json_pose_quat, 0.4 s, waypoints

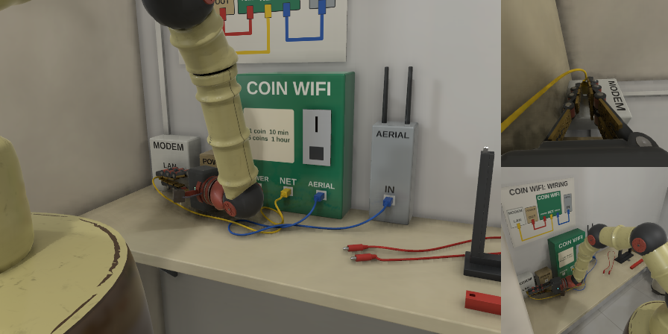R 729 126 51, 52 85 -4, 3 2 100, 12. Camera -227 -362 350, 93 27 -25, 27 -96 -3
{"arm": {"position": [0.729, 0.126, 0.051], "rotation": [0.183, 0.199, 0.692, 0.670], "gripper": 0.012}}

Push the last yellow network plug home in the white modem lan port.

{"arm": {"position": [0.741, 0.125, 0.051], "rotation": [0.183, 0.201, 0.693, 0.668], "gripper": 0.000}}
